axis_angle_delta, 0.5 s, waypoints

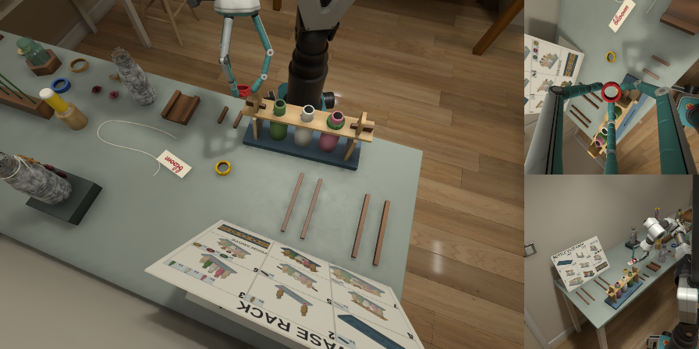R 421 -266 195, 45 -6 -89, -79 44 -43, 38, tips 0 -26 199, 22 13 199, -23 13 199. Base. Camera 846 -240 656, -41 1 -91, 7 100 -2

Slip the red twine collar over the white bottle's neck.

position: 2.4 12.4 0.0; rotation: -0.18 0.94 0.30 13.7; gripper: 3.4; thumb: 0.0 0.2 0.0; index: -0.3 -0.2 0.0; middle: 0.2 -0.1 0.1
base: 0.0 0.0 0.0
